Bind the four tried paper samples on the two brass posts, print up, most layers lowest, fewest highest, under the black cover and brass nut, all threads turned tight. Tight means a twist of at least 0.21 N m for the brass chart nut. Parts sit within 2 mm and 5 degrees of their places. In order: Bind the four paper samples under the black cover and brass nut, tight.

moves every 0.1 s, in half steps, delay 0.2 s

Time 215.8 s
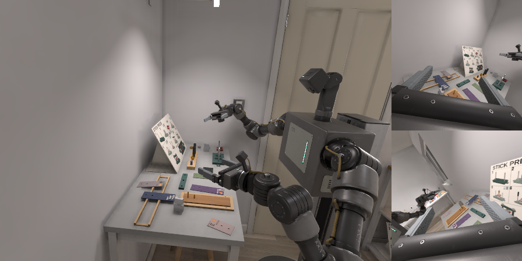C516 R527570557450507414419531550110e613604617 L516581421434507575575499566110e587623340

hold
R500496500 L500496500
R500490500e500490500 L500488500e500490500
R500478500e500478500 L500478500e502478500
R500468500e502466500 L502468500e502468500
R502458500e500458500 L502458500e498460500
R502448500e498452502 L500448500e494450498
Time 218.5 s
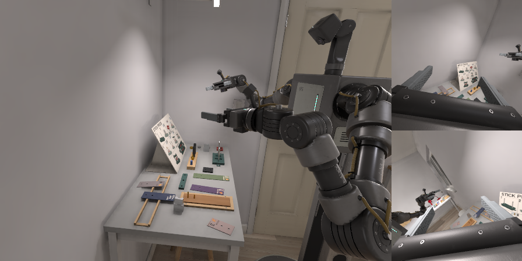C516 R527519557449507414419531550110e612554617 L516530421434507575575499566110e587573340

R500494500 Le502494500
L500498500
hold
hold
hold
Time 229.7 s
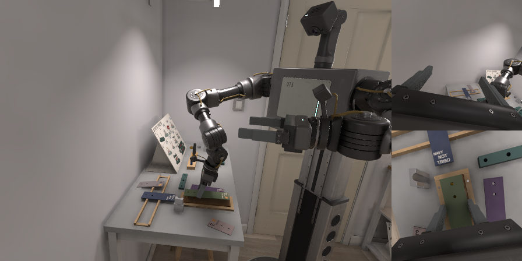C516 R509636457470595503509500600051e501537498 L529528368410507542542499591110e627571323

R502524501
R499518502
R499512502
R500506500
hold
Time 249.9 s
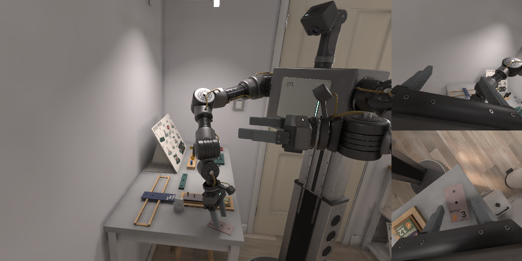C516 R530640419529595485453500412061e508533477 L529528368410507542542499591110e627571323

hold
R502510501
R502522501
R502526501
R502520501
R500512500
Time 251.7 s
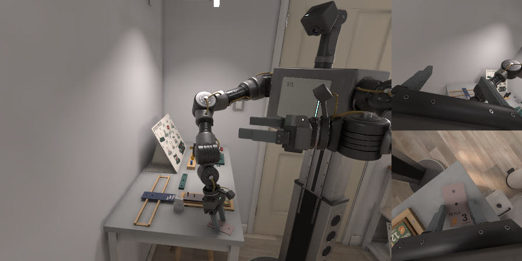C516 R530643419529595485453500412051e508535477 L529528368410507542542499591110e627571323

R491464514500532500500
R490480515499538497500
R487492517501540498500
R485496516500540500500
R487498517500540500500
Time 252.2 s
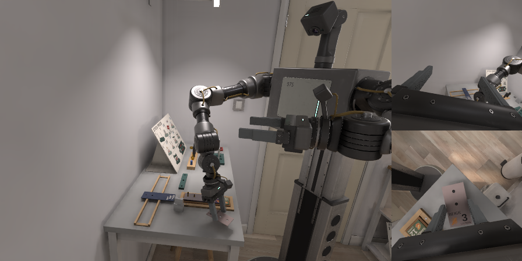C516 R528635422525594478433500426051e503532487 L529528368410507542542499591110e627571323

R489498519500540500500
R487498518500540500500
R487496518500540500500
R487498518500540500500
R487498517499540502500
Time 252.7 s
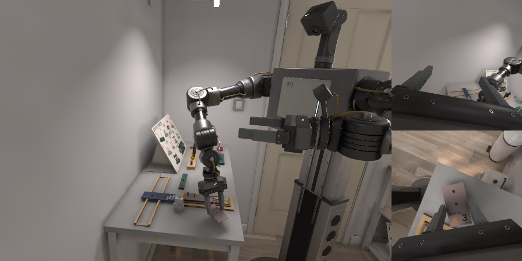C516 R524634426515594471411500455051e501534497 L529528368410507542542499591110e627571323

R487498517499540502500
R487498518500540500500
R486498520500540500500
R486498520500540500500
R487498518500540500500
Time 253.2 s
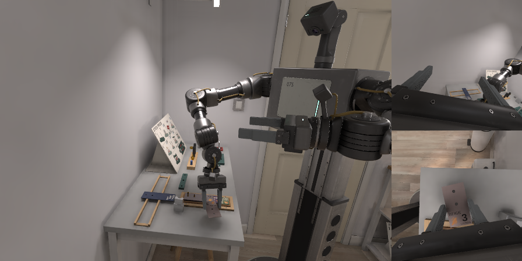C516 R521633431504594467401500490051e500536505 L529528368410507542542499591110e627571323

R487498518500540500500
R484498520500540500500e500502511
R486498520500540500500e499500508
R486498520502540501500
R486498520502540501500
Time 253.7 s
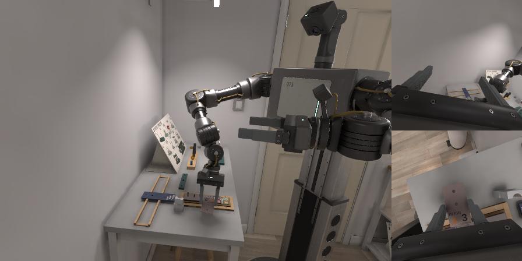C516 R517633436492594468403500526051e500538509 L529528368410507542542499591110e627571323

R486496520499540502500
R487498523499540502500
R488498521500540500500
R488498521500540500500
R488498521500540500500
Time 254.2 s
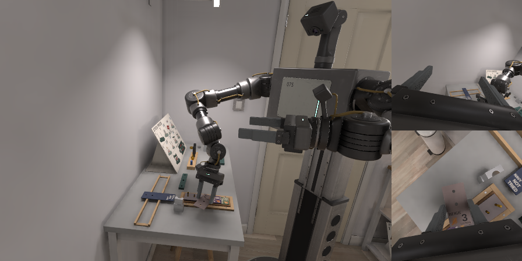C516 R513632441481594473419500558051e500539510 L529528368410507542542499591110e627571323

R487498523502540501500
R487498523502540501500
R486498520500540500500
R488498521500540500500
R487498523500540500500e503494482
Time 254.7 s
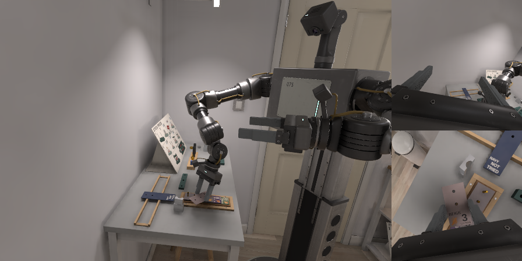C516 R510632447473594482445500583051e501540508 L529528368410507542542499591110e627571323

R489498524502540501500
R488496521502540501500e497486480
R490498522500540500500e498480476
R490498522500540500500e497474473
R490498522500538500500e497472473
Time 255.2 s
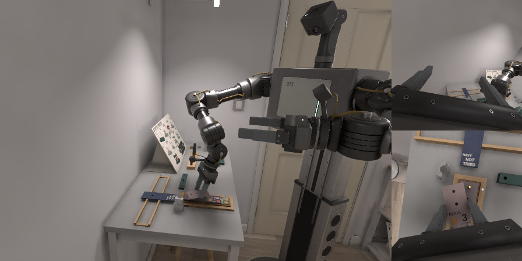C516 R507631452468594493478500597051e500537504 L529528368410507542542499591110e627571323

R490500522500536500500e499482480
R492504516502526501500e502500490
R496510509502516501500e501508496
R500508504
R499502502500502500500
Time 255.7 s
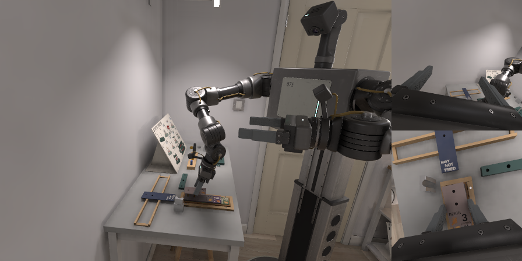C516 R504632457467594502507500600051e500535500 L529528368410507542542499591110e627571323

R500500500
hold
hold
R500504500
R500508500
R500512500498500499500
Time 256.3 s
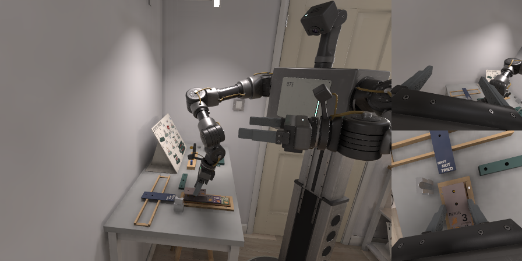C516 R504633457467594503508500600051e501535499 L529528368410507542542499591110e627571323

R500516500
R500522500
R500524500
R500520500
R500512500
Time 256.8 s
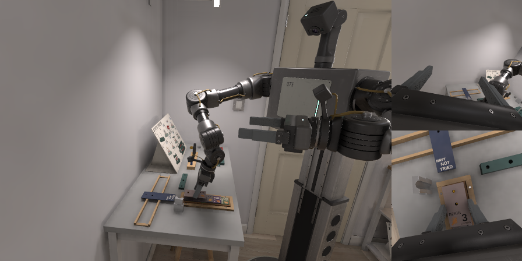C516 R504637457467595503509500600051e501539500 L529528368410507542542499591110e627571323

hold
hold
hold
R502500501500500500510
hold
hold
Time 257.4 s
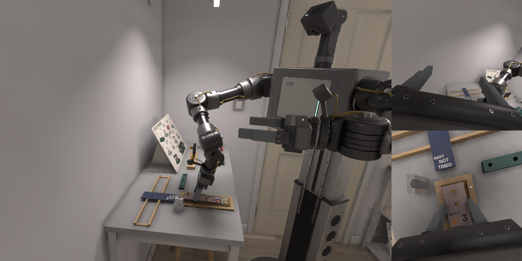C516 R504639457467594502509500600051e502540500 L529528368410507542542499591110e627571323

R500500500
R500492500
R500480500
R502466511
R509456533e489464519
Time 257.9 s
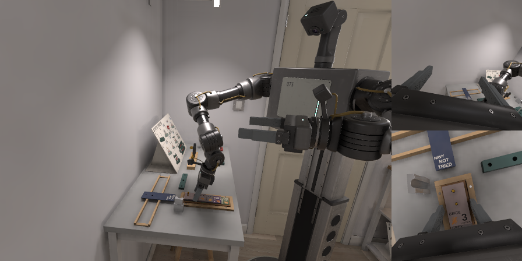C516 R504637457467594502508500600061e501539500 L529528368410507542542499591110e627571323

R515458561e484450532
R523476586501500498500e485460550
R526492602e490482571
R529500605501502498500e492496583
R528500607501502498500
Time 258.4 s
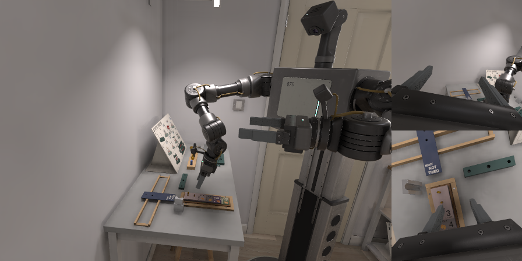C516 R509630474468595502508500600061e498530511 L529528368410507542542499591110e627571323

R530500603501502498500e506512603
R530500603
R530502603501502498500
R529502605
R529502605
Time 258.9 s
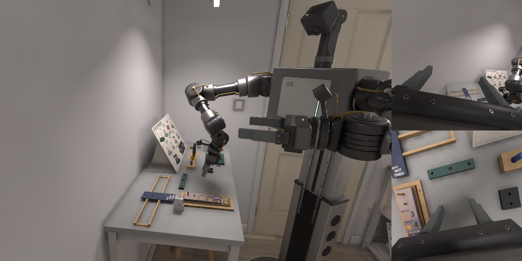C516 R516630501469595503510500600061e500532538 L529528368410507542542499591110e627571323

R530502603499500497500
R529506605
R527518593
R521538574
R512546547500500500500
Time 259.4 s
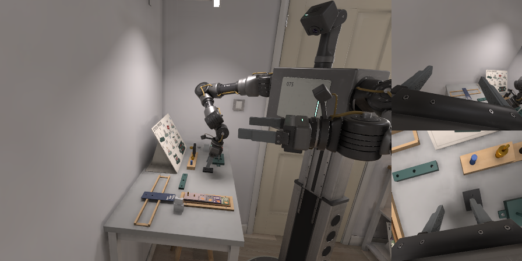C516 R523632527470595503511500599061e519532576 L529528369410507542542499591110e627571323

R503542520
R499528502
R499514497
hold
hold
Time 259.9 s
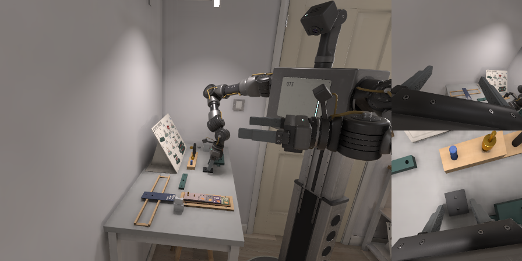C516 R524640534471596503510500599061e528535584 L528529368410507542542499591110e627571323

hold
R500508500
R497516501
R497520501
R500518500
